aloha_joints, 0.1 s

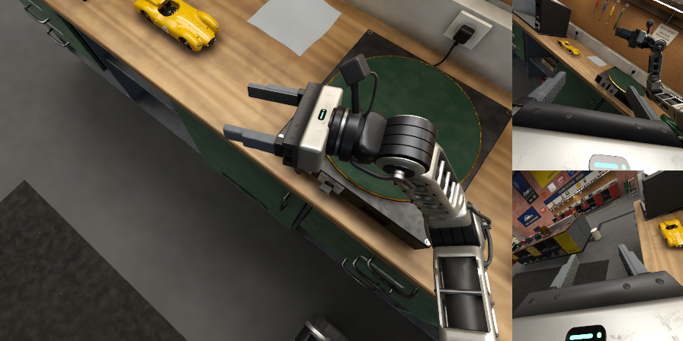R joints 46 61 -2 106 -107 60 17, 541 -357 1283, 93 33 -16, 29 -93 -23, 73. L joints 81 59 -65 139 57 -30 -126, 388 19 1212, 49 -86 -14, -83 -51 20, 110. Torso joints 430. Camera 390 -212 1653, 22 -22 -95, -77 -63 -3
[1.415, 1.030, -1.143, 2.424, 0.995, -0.522, -2.207, 1.00, 0.809, 1.059, -0.028, 1.853, -1.863, 1.047, 0.290, 0.66, 0.430]

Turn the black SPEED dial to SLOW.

[1.415, 1.030, -1.144, 2.423, 0.997, -0.520, -2.209, 1.00, 0.883, 0.953, -0.138, 1.690, -1.940, 0.953, 0.193, 0.62, 0.430]
